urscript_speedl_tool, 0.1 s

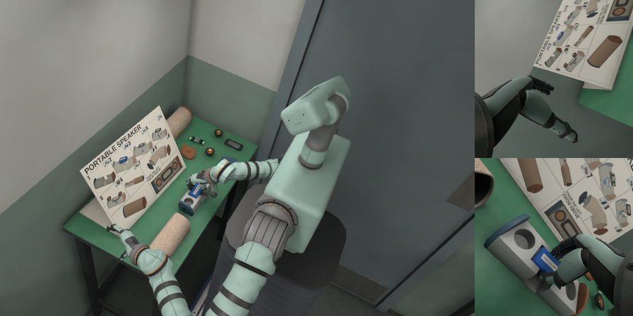R 53 1224 968, 4 100 8, -91 1 41, 32, tips 12 16 105, 17 60 105, 4 60 106. L -185 1129 645, -58 79 19, 46 51 -72, 81, tips 13 10 103, 18 -89 104, 3 -89 105. Base. Camera 1263, 13 72 69, 98 -18 0

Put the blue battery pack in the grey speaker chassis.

speedl(in_tool([0.004, 0.008, 0.022, 0.01, 0.28, 0.00]), a=5) # right
rq_move(201) # right
set_thumb([0.000, 0.000, 0.000]) # right
set_index([0.000, 0.000, 0.000]) # right
set_middle([0.000, 0.000, 0.000]) # right
speedl(in_tool([0.000, 0.000, 0.000, 0.00, 0.00, 0.00]), a=5) # left
rq_move(0) # left
set_thumb([0.000, 0.000, 0.000]) # left
set_index([0.000, 0.000, 0.000]) # left
set_middle([0.000, 0.000, 0.000]) # left
set_base([0.000, 0.000, 0.00])
